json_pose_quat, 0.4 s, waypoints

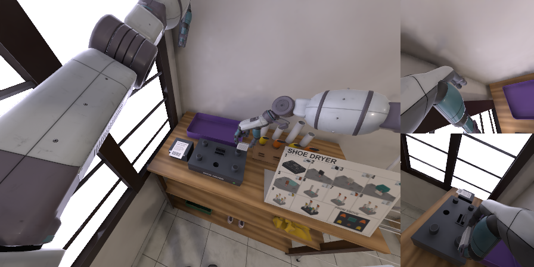R 575 -257 168, -16 6 -98, 39 92 -1, 30, tips 21 23 153, 22 91 155, 9 55 79. L 923 47 548, -27 23 -94, -96 -4 26, 119, tips 21 14 152, 30 -130 154, 6 -130 154. Base. Camera 133 -4 711, 69 -3 -72, -5 -100 0
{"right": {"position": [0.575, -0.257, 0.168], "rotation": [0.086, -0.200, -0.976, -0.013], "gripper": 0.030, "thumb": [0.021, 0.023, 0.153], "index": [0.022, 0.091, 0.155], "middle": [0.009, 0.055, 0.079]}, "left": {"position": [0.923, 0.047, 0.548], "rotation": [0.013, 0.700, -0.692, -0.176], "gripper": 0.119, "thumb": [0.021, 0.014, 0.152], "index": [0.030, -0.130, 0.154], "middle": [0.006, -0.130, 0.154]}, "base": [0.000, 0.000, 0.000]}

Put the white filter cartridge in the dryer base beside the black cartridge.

{"right": {"position": [0.580, -0.150, 0.148], "rotation": [0.083, -0.205, -0.975, -0.018], "gripper": 0.015, "thumb": [0.023, 0.040, 0.150], "index": [0.024, 0.073, 0.151], "middle": [0.009, 0.056, 0.079]}, "left": {"position": [0.924, 0.047, 0.549], "thumb": [0.021, 0.013, 0.152]}}
